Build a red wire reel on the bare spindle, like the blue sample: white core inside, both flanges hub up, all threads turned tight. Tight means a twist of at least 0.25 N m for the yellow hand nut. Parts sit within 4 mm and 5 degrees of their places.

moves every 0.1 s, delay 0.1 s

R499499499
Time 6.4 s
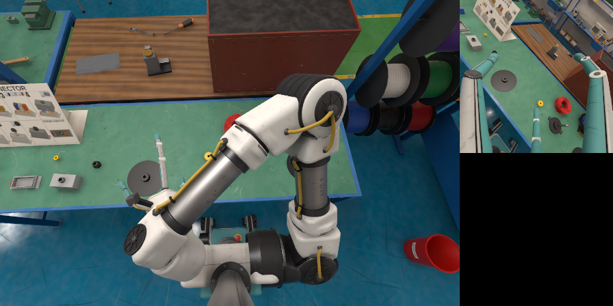C569 R444655296459553574588501548175t500404700i583548700m417548700e531588303

B499505500
B497517500
R497500498 B495534500
B493547500
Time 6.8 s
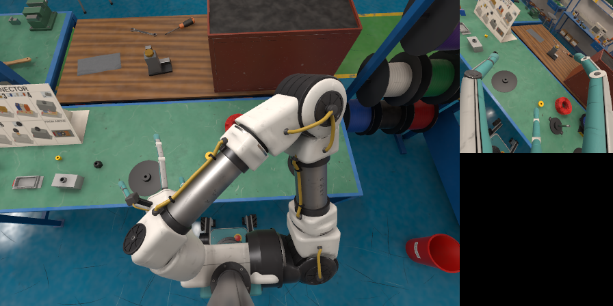C569 R442654295459553574588502548175t500404700i583548700m417548700e528588303

B491554500
B491553500
B493543500
B495527500
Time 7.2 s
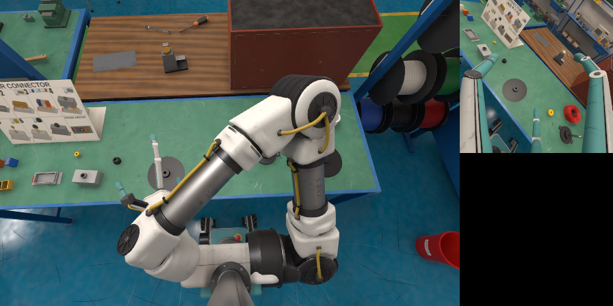C569 R442655295460554574588500548175t500404700i583548700m417548700e531588303

B498509500
hold
hold
hold
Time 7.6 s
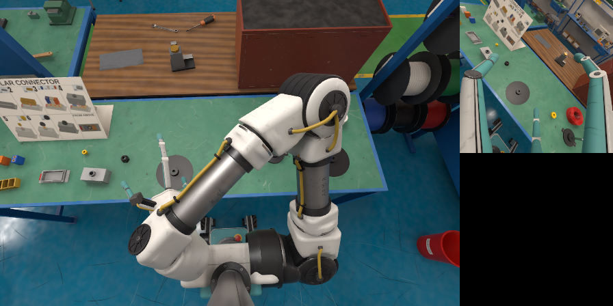C569 R447655296459553574588500548175t500404700i583548700m417548700e536588303

hold
hold
hold
hold
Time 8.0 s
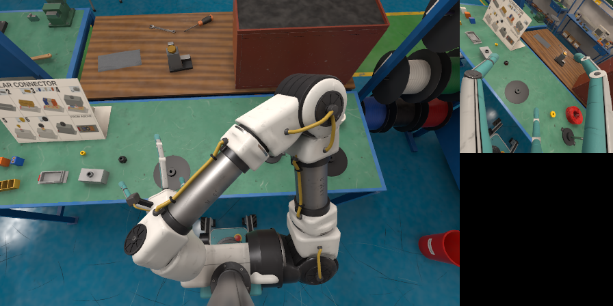C569 R444655295459553574588501548175t500404700i583548700m417548700e531588303

hold
R500499499
hold
hold
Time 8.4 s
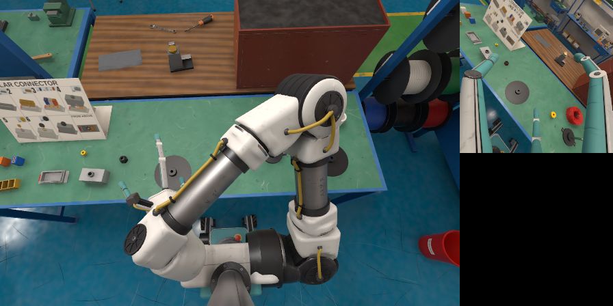C569 R444655295459553574588501548175t500404700i583548700m417548700e532588303

R500500500
R504504509497502501500t500506500i495497500m505497500
R510510520494505502500t500512500i490494500m510494500
R520516535490508503500t500512500i490494500m510494500
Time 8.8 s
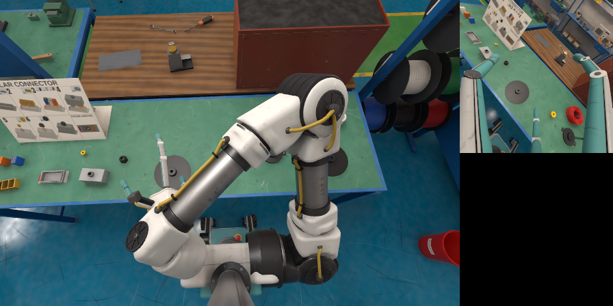C569 R445656297460554574588502547171t500408700i580546700m420546700e532589304

R528521545487510503500t500511500i491495500m509495500
R534524550485512503500t500511500i490495500m510495500
R537525552485513503500t500511500i491495500m509495500
R540524550486513503500t500511500i491495500m509495500
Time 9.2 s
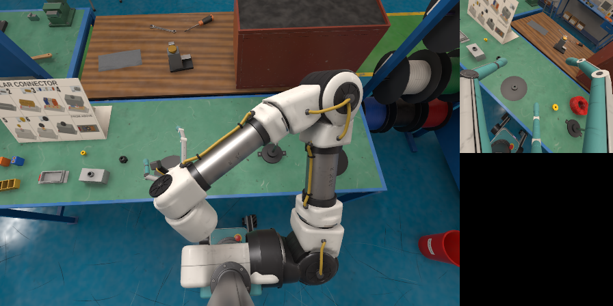C569 R455664312466564569593512535139t500425700i566538700m434538700e546598313

R543523548487513503500t500511500i491494500m509494500
R547522544488512503500t500511500i491494500m509494500
R551521542489512502500t500511500i490494500m510494500
R554520537490512502500t500511500i490495500m510495500e567533493
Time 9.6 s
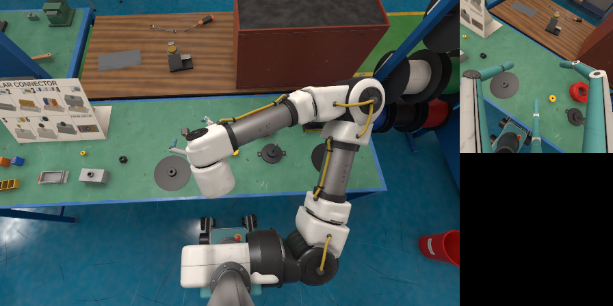C569 R471672328473573563596520519111t500439700i554531700m446531700e567612320

R556520534491513501500t500511500i490495500m510495500
R558520528491513501500t500512500i490494500m510494500
R560520524491513501500t500512500i490494500m510494500
R562519520491512501500t500512500i490494500m510494500
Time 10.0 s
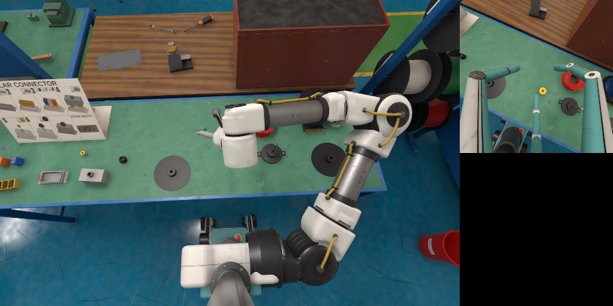C569 R490680339480579558597523502081t500455700i541524700m459524700e588623317

R564518516491513500500t500505500i489494500m511494500
R565519511491513500500t500505500i495497500m505497500
R565520507491514499500t500504500i496498500m504498500e551524462
R565521504492514499500t500508498i492495498m508495498e547523459
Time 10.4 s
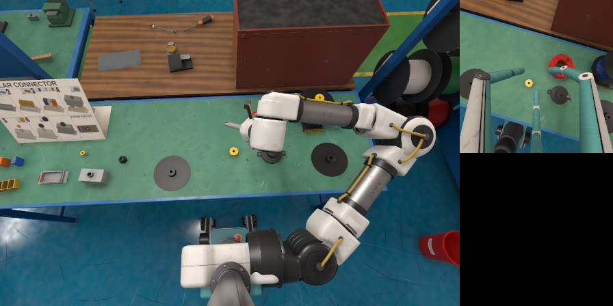C569 R513687344487585551596523485059t500464700i531518700m469518700e607633307

R564521500492515499500t500501500i498499500m502499500e545520456
R564522497492515499500
R563522495492515499500
R556520494493514499500
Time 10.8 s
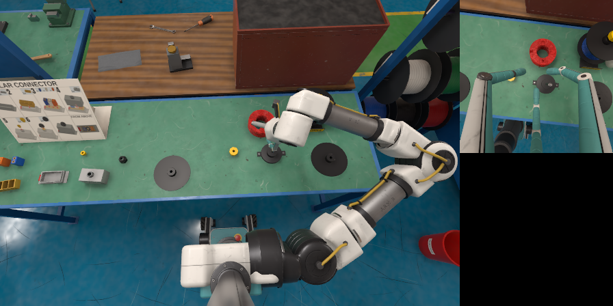C569 R535695344496590544592521467053t500467700i528516700m472516700e622641294

R546516493494512498500
R531511495496509498500
R518506496
R508503498499503499500
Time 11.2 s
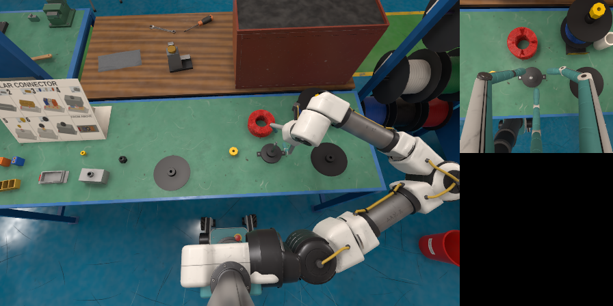C569 R551701342502592538587517454054t500466700i529517700m471517700e630647282

R503500498
R501500499
hold
hold
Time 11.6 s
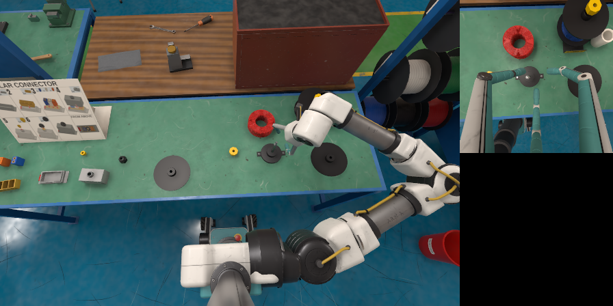C569 R553702341503593538586516452054t500466700i529517700m471517700e631647281

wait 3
R498498498
R497498498
hold
R497498498
hold
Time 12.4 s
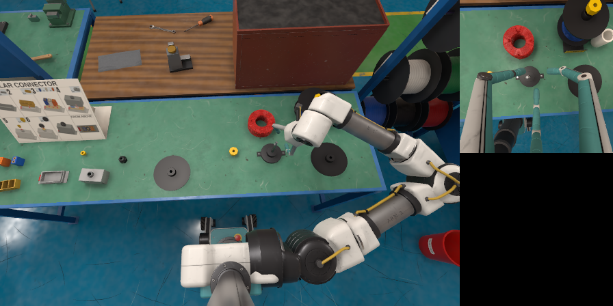C569 R552702341503593538586516452054t500466700i529517700m471517700e630647281

hold
hold
R511500498500500499500
R524502497500500498500
R542507495500501497500
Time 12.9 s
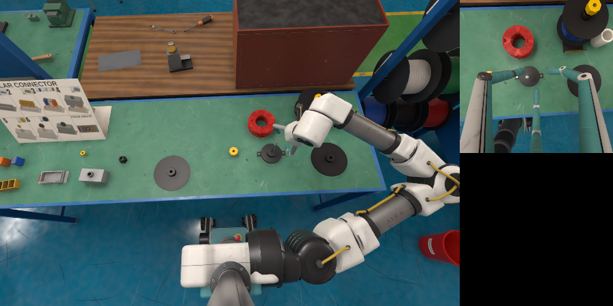C569 R554702341504593538586516452054t500466700i529517700m471517700e631647280

R553513493500501496500
R559520493498501496500
R560526494497500496500
R559532495495500496500
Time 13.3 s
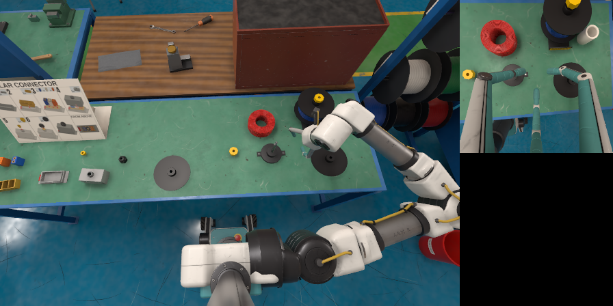C569 R572707339508593536587512451054t500466700i529517700m471517700e637652265

R557536495494501496500
R555539495494501497500
R553541495493501497500
R552542495493500498500
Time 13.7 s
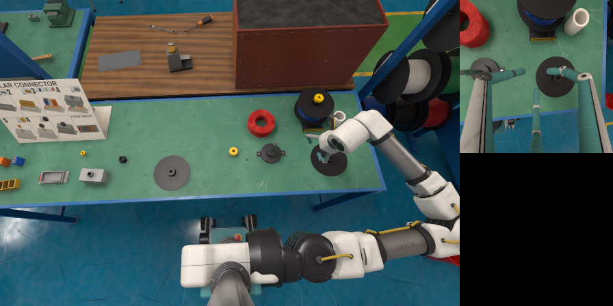C569 R591720338511595530587506450054t500466700i529517700m471517700e640657250

R549540496493500498500e502507478
R542534497494500498500e501506484
R532526497496501498500e500505490
R520515498
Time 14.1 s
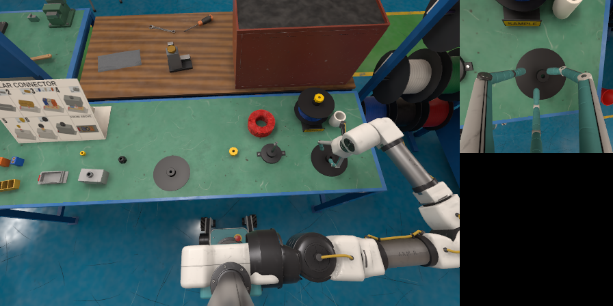C569 R608733335513597522587500450054t500466700i529517700m471517700e641658242

R511509497499500499500
R505503498
hold
hold
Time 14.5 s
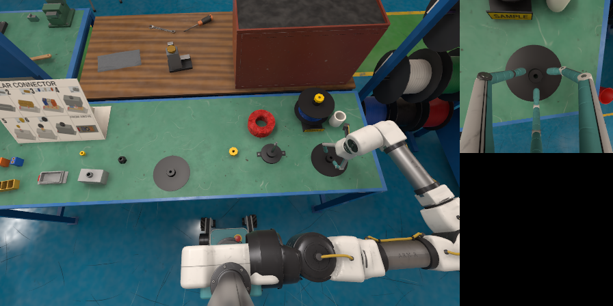C569 R612736334514597520587498450054t500466700i529517700m471517700e641658240

hold
R499501500497500502500
R501505501494500504500
R503509502489500507500
R504513502487500509500
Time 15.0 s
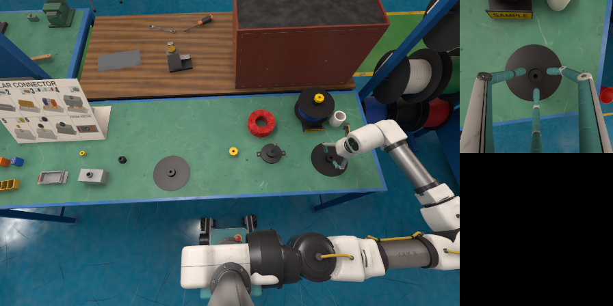C569 R612737335512598518587498450054t500466700i529517700m471517700e641658241

R504516502487500509500
R502519501489501507500
R501517501493500505500
R500513499
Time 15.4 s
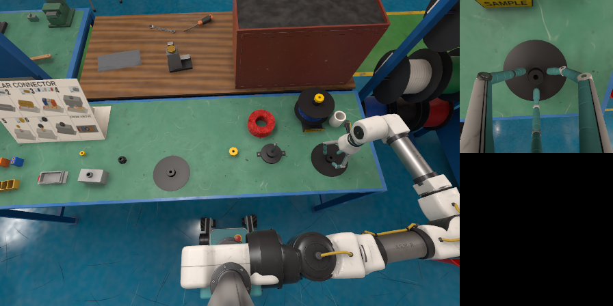C569 R613743334502600503587500450054t500466700i529517700m471517700e640659248

R499507499
hold
R499500499
hold
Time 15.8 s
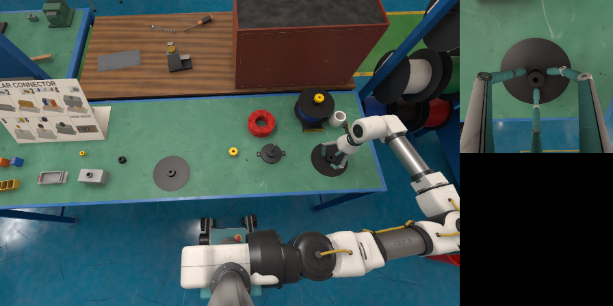C569 R613746334500600500587500450054t500466700i529517700m471517700e640659250

hold
hold
Rt500506500i495497500m505497500
R499499499t500512500i490494500m510494500
Rt500513500i489494500m511494500
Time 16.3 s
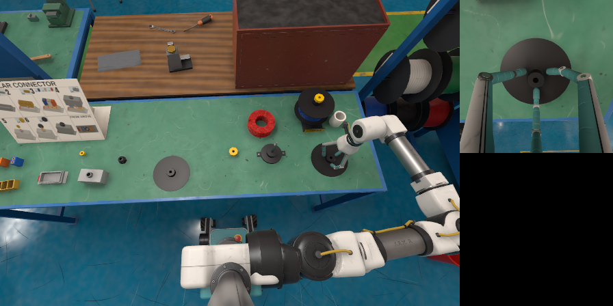C569 R613747334500600500587500450047t500470700i526515700m474515700e640659250

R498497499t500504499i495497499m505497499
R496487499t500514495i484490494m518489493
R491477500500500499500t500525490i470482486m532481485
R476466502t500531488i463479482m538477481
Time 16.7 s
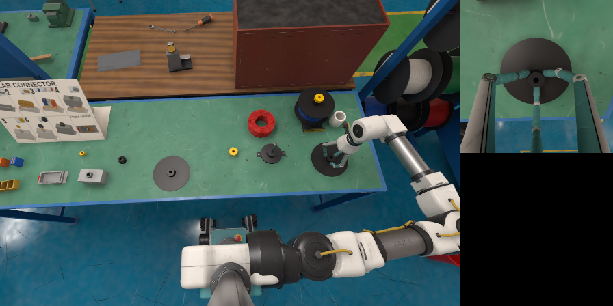C569 R613745334500600500587500450034t500477699i520511699m480513699e640659250

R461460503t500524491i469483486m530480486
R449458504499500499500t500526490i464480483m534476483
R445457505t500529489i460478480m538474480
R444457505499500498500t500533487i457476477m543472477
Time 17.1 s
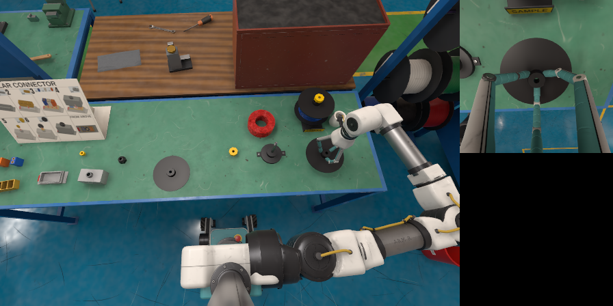C569 R600732336501600500587499450032t500478698i519511699m480513699e639658254

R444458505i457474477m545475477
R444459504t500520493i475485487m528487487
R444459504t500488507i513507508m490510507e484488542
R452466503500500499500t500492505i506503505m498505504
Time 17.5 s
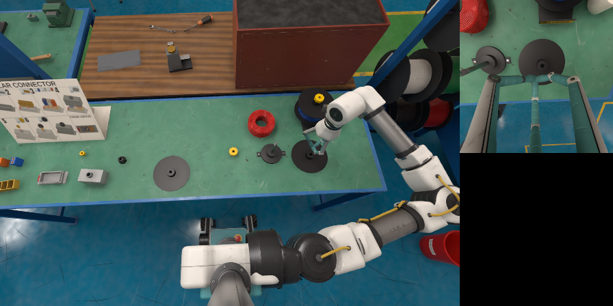C569 R582719338502600499587498450000t500494694i502502693m495500694e636657268

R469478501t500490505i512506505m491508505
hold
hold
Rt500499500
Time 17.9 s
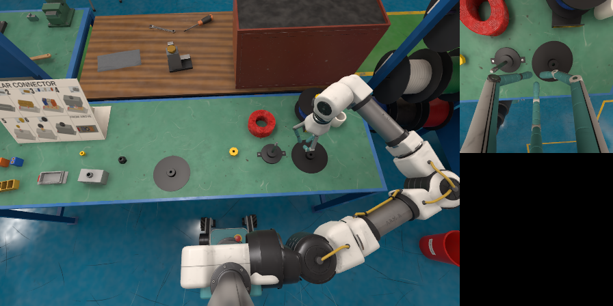C569 R573712338503600499587497450020t500483700i514508699m486508700e632653277

R502500499501500500500t500497500i503502500m497502500
R507502498505500499500t500492500i507504500m492505500
R516509497509500497500t500487500i512507500m488507500
R525523495512500496500t500488500i511507500m489506500
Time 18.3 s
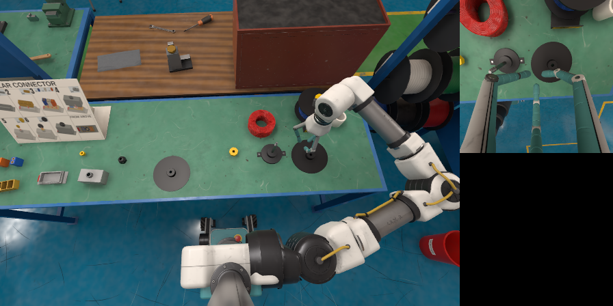C569 R574712338504600502587498450033t500477700i519511700m480511700e633654276

R531538496513500496500
R531549496512500497500
R528550497510500498500i501500500
R521542497507500498500
